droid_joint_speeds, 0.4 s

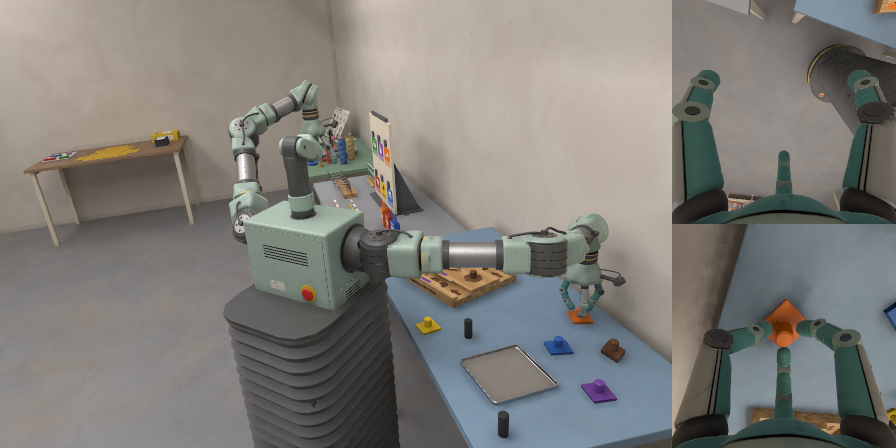R joints 95 75 -105 72 -115 97 12, 438 -608 855, 0 0 -100, -71 71 1, 33, tips 0 -24 146, 21 12 147, -21 12 147. L joints 140 36 -122 69 -103 133 -113, 502 315 1216, 0 0 -100, 0 -100 0, 142, tips 0 82 147, 71 -41 147, -71 -41 147. Torso joints 309. Base. Camera -870 -787 1648, 74 56 -37, 57 -82 -11

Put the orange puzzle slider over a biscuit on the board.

[-0.01, 0.00, 0.00, 0.00, 0.00, -0.01, 0.00, 0.87, 0.000, 0.012, 0.000, -0.011, -0.008, 0.000, 0.014, -0.006, 0.000, 0.00, 0.00, 0.00, 0.00, 0.00, 0.00, 0.00, 0.00, 0.000, 0.000, 0.000, 0.000, 0.000, 0.000, 0.000, 0.000, 0.000, 0.000, 0.000, 0.000, 0.000]
